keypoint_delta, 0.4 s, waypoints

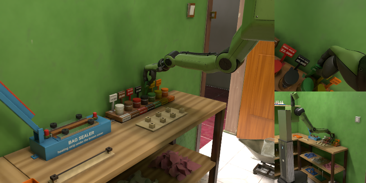R 63 394 1395, -16 94 30, -66 -33 68, 4, tips 15 36 124, 23 54 126, 7 56 125, -10 43 56. Base. Camera 1320, 0 30 95, 100 -1 0

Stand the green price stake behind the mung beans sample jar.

R500508501496498503502501497t501510497i499494498m499496498r500500500
